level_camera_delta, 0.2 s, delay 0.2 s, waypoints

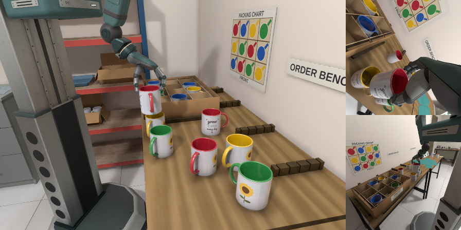R -99 222 752, 5 95 -32, 99 0 15, 72, tips 15 3 125, 22 91 125, 4 90 125. Base. Camera 442, -2 41 91, 100 5 0

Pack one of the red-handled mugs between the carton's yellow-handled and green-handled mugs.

R501499498500500500485t502540494i499470497m501486498 B478500525
